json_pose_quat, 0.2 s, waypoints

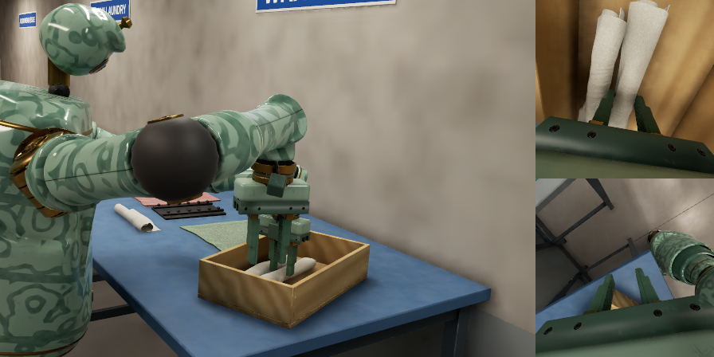R 401 -314 198, 0 1 -100, -100 8 0, 36. L 578 26 40, 0 -1 -100, 58 -82 1, 34. Base. Camera 72 -1122 496, 36 91 -20, 93 -36 6
{"right": {"position": [0.401, -0.314, 0.198], "rotation": [0.000, -0.677, 0.736, 0.004], "gripper": 0.036}, "left": {"position": [0.578, 0.026, 0.040], "rotation": [0.004, 0.953, 0.302, 0.000], "gripper": 0.034}, "base": [0.000, 0.000, 0.000]}

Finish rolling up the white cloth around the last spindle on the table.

{"left": {"position": [0.577, 0.027, 0.074], "rotation": [0.003, 0.953, 0.304, 0.002]}}
